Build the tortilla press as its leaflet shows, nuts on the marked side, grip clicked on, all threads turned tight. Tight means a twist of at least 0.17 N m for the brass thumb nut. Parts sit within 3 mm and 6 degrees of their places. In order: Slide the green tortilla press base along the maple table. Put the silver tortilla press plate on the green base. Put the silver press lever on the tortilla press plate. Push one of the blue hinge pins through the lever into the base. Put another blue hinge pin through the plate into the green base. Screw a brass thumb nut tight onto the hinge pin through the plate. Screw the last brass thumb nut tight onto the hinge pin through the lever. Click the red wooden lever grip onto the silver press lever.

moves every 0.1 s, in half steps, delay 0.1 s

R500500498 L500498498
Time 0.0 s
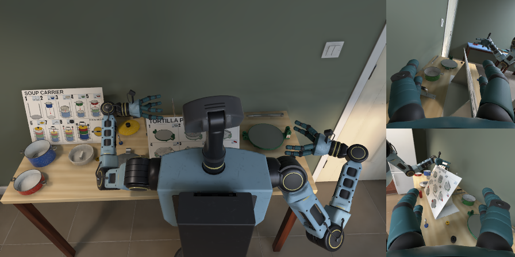C546 R597700430412507547546489588112t519434631i519566631m481566631r481434631e610733348 L460699482599507515516483403112t519566631i519434631m481434631r481566631e414727405

R500494498 L500494498
R500480498e500482500 L500480498e500482500
R500460498e502464500 L500460498e500464500
R498444498e502448502 L500442498e500448502
R498434498e504442503 L498434498e499440504
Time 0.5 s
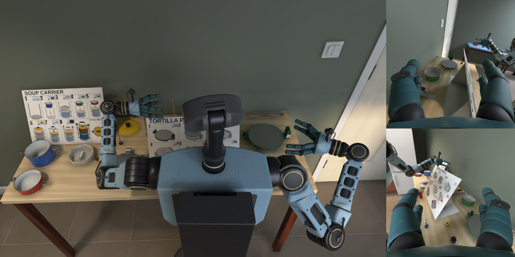C546 R597698430412507547546489588112t519434631i519566631m481566631r481434631e610731348 L460697483599507515516483403112t519566631i519434631m481434631r481566631e414725405

R500436498e502442502 L498436498e500440502
R500444498e500442500 L498444498e500442500
R500460498e494452497 L500460498e503454496
hold
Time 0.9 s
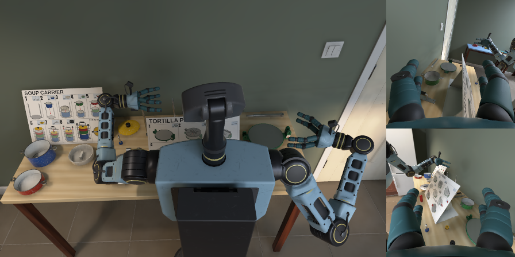C546 R597688430412507547546489588112t519434631i519566631m481566631r481434631e611722348 L460687483599507515516483403112t519566631i519434631m481434631r481566631e414716405

hold
hold
hold
L502482500495498491500
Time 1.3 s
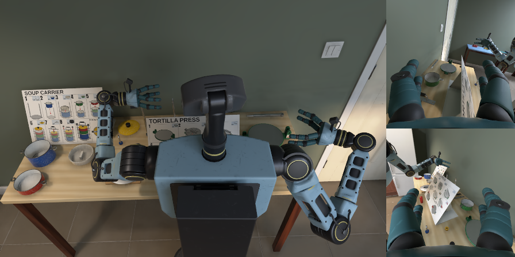C546 R597685430412507547546489588112t519434631i519566631m481566631r481434631e610718348 L460685483599507515516483403112t519566631i519434631m481434631r481566631e414712405

L502462502486496482500
L503426508469494461500
L502392512453492443500
L498360516436494422500
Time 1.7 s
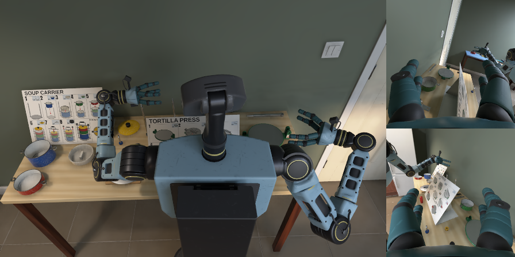C546 R597685430412507547546489588112t519434631i519566631m481566631r481434631e610718348 L460678484598497517516472405112t519566631i519434631m481434631r481566631e415712405

L490340515424498407500
L478336513415508397500
L466342509412518393500
L454356508412530393500
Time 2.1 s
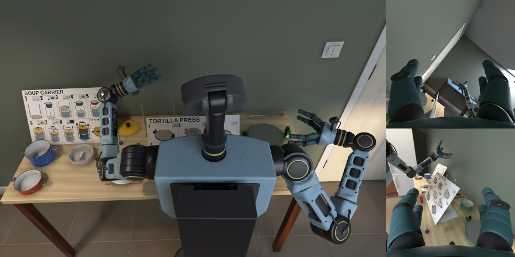C546 R597685430412507547546489588112t519434631i519566631m481566631r481434631e610718348 L459653487588461527493434425112t519566631i519434631m481434631r481566631e418714407

L448372509414538393500
L442390512416546393500
L440408514418552394500
L441426516422556394500
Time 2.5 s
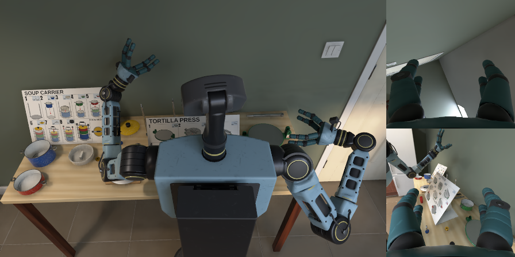C546 R597685430412507547546489588112t519434631i519566631m481566631r481434631e610718348 L450632489563432537441426467112t519566631i519434631m481434631r481566631e420715407

L443442518424560396500
L448460523425564397500
L454474526427568397500
L462490529429570397500
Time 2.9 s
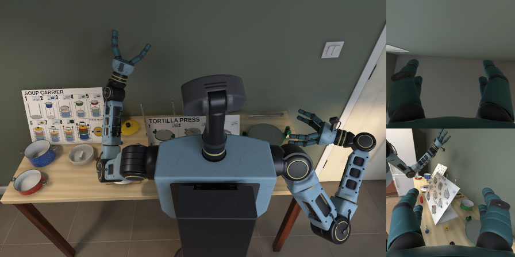C546 R597685430412507547546489588112t519434631i519566631m481566631r481434631e610718348 L441623493537423552407468517112t519566631i519434631m481434631r481566631e418715406

L470504530429570397500
L481518532429570397500
L492530529429568399500
L506542527429568399500
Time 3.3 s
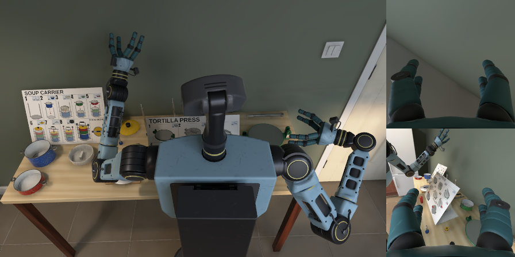C546 R597685430412507547546489588112t519434631i519566631m481566631r481434631e610718348 L436623498518431570421532552112t519566631i519434631m481434631r481566631e414713404

L517550523429566399500e506502503
L530560516427564399500e519512509
L543568510425562401500
L556578502421558402500
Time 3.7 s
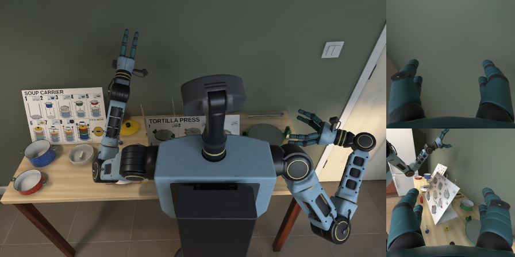C546 R597685430412507547546489588112t519434631i519566631m481566631r481434631e610718348 L438632502514453587475584549112t519566631i519434631m481434631r481566631e414713404

L566584491416556404500
L576592476412550407500
L582598461405546410500
L589604442399540415500
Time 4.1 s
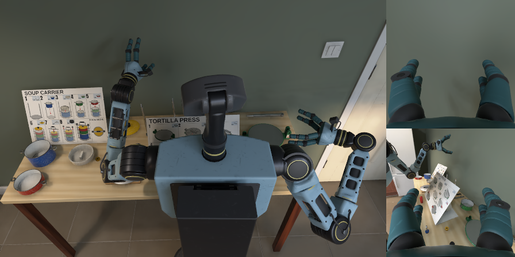C546 R597685430412507547546489588112t519434631i519566631m481566631r481434631e610718348 L449646502525485596533594506112t519566631i519434631m481434631r481566631e421716407

L591606424392536420500
L592610404387528428500
L586610387384522435500
L575604379386516450500e515502510
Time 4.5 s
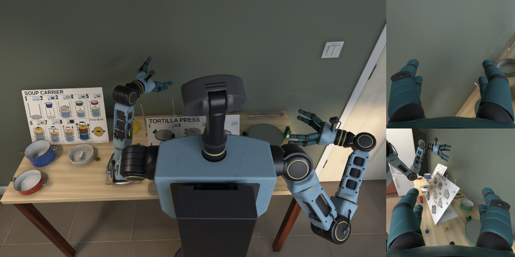C546 R597685430412507547546489588112t519434631i519566631m481566631r481434631e610718348 L464664490545523586565558451112t519566631i519434631m481434631r481566631e427719409

L561592383396510461500e486492500
L543570405418506477500e462484495
L526548431441504486500e453478489
L512528459465504493500e457478490
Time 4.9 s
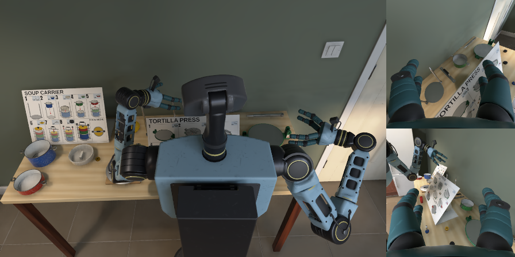C546 R597685430412507547546489588112t519434631i519566631m481566631r481434631e610718348 L474679472558551564569510429112t519566631i519434631m481434631r481566631e427720408

L505514478e463480491
L501506490492502499500e469484492
Le475486494
hold
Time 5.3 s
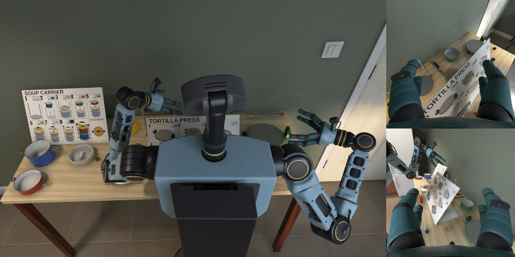C546 R597685430412507547546489588112t519434631i519566631m481566631r481434631e610718348 L476681468560557557569500427112t519566631i519434631m481434631r481566631e421717407

hold
hold
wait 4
L497498495
hold
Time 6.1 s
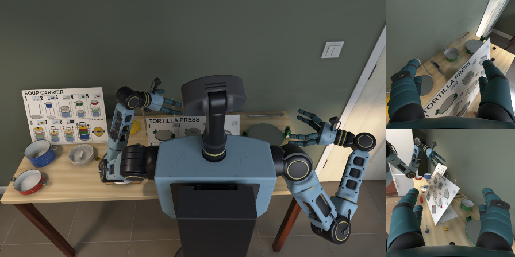C546 R597685430412507547546489588112t519434631i519566631m481566631r481434631e610718348 L475681468560557556569500427112t519566631i519434631m481434631r481566631e419716406

hold
hold
hold
B501497504
B505487514
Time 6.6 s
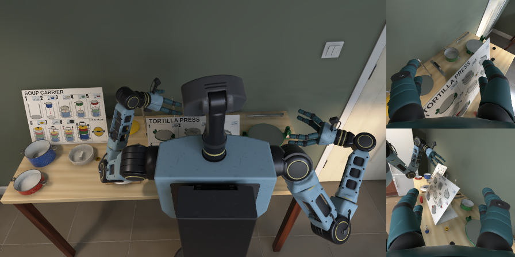C546 R597685430412507547546489588112t519434631i519566631m481566631r481434631e610718348 L475681468560557556569500427112t519566631i519434631m481434631r481566631e419716406

B511473529
B517460543
B521451553
B523445559
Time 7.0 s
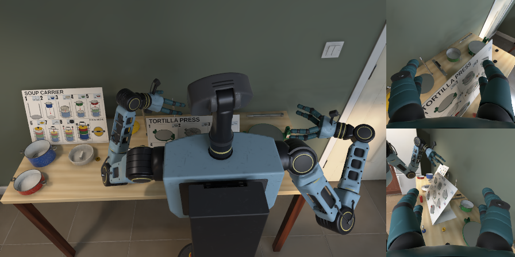C546 R600684439409507540539488591112t519434631i519566631m481566631r481434631e620718359 L476681468556557561574500433112t519566631i519434631m481434631r481566631e426716403

B524444560
B523448557
B519455549
B514466538
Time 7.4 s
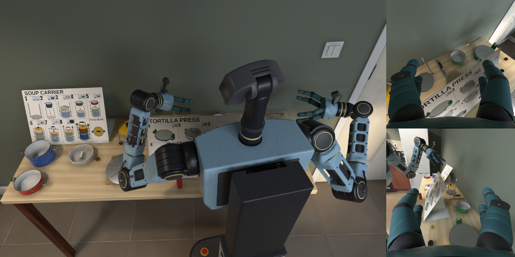C546 R610685463403507524523489597112t519434631i519566631m481566631r481434631e641718387 L482681471544557569584500446112t519566631i519434631m481434631r481566631e442716397

B509479523
hold
hold
hold
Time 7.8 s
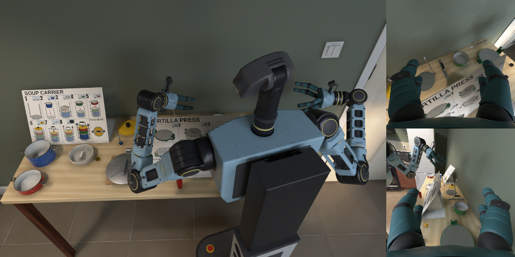C546 R611685475402507517516489598112t519434631i519566631m481566631r481434631e648718400 L483681472539557572588500452112t519566631i519434631m481434631r481566631e449716395

hold
hold
hold
R501500498
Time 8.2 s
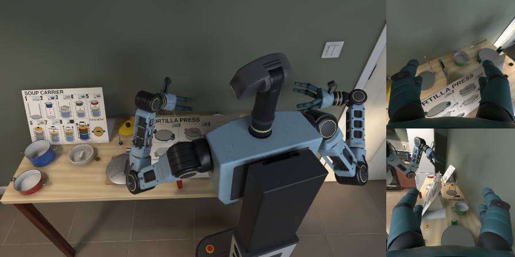C546 R610685474402507517516489598112t519434631i519566631m481566631r481434631e648718400 L482681472539557572588500452112t519566631i519434631m481434631r481566631e449716395

hold
hold
hold
hold
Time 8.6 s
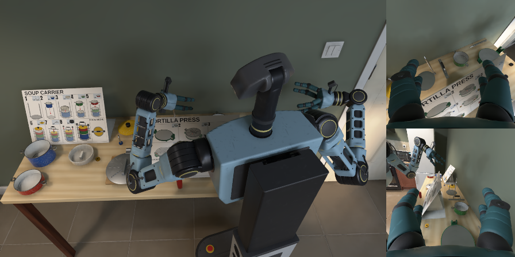C546 R610685474402507517516489598112t519434631i519566631m481566631r481434631e648718400 L483681472539557572588500452112t519566631i519434631m481434631r481566631e449716395

R500512500499500493500t500503500i500497500m500497500r500503500
R500526504498500481500t500512500i500488500m500488500r500512500
R499558515496500462500
R501588525494500444500t500511500i500489500m500489500r500511500
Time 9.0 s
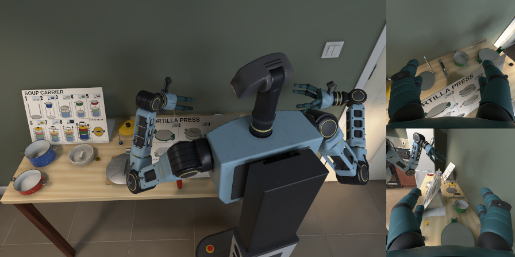C546 R610688474402512517516489598103t519441632i519560632m481560632r481440632e649718400 L483681472539557572588500452112t519566631i519434631m481434631r481566631e449716395

R506622538492502425500t500511499i500490499m500490499r500510499
R511646550491502413500t500511500i500489500m500489500r500511500
R518658558489500408500t500511500i500489500m500489500r500511500
R525662563489500405500t500505500i500489500m500489500r500511500e562432551
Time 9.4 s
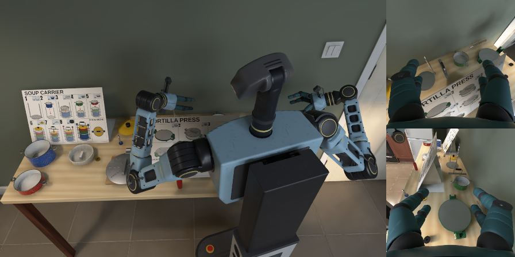C546 R611707481414548516511488599077t519455631i519547631m481547631r481453631e655713402 L483681472539557572588500452112t519566631i519434631m481434631r481566631e449716395

R530658566488500403500t500505500i500496500m500496500r500504500e563422571
R534648568489500401500t500504500i500496500m500496500r500504500e562408593
R534624561488498396500i500496500m500496500r500504500
R534594553488498396500t500510499i500485498m500485498r500515498
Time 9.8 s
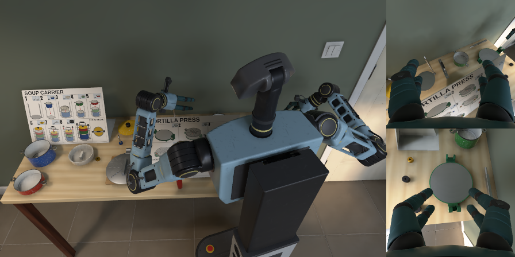C546 R616733492448585509504492600064t519461631i519540631m481540631r481460631e665702412 L483681472539557572588500452112t519566631i519434631m481434631r481566631e449716395

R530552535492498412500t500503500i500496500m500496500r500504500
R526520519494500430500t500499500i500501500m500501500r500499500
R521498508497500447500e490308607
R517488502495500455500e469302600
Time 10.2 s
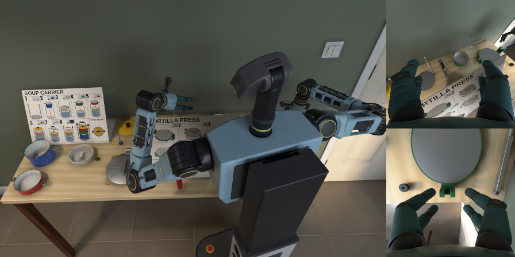C546 R621743497492600503499497600055t519464631i519535631m481535631r481465631e670681432 L483681472539557572588500452112t519566631i519434631m481434631r481566631e449716395

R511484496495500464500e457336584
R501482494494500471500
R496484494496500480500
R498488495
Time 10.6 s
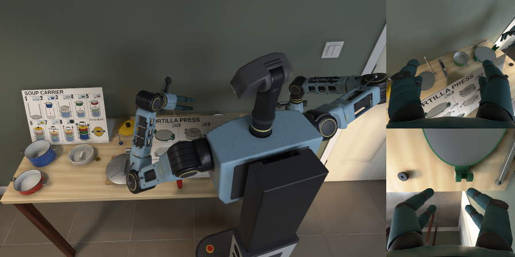C546 R623741497512599501499499600059t519462631i519537631m481537631r481463631e665655446 L483681472539557572588500452112t519566631i519434631m481434631r481566631e449716395

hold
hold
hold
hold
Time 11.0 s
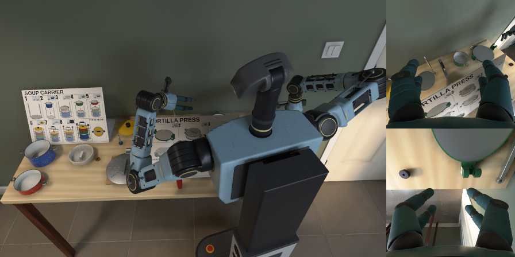C546 R623740497515599500499500600059t519462631i519537631m481537631r481463631e663651448 L483681472539557572588500452112t519566631i519434631m481434631r481566631e449716395

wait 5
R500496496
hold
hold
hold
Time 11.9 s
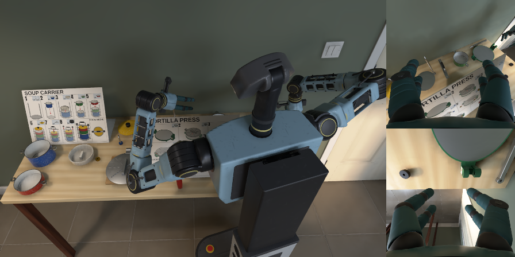C546 R623740497515599500499500600059t519462631i519537631m481537631r481463631e663651448 L483681472539557572588500452112t519566631i519434631m481434631r481566631e449716395

hold
R499496497 L499496497
R499486497e496482503 L499486497e500486500
R499468497e496466503 L499468497e500468500
R502448496e499450502 L499448497e498450504
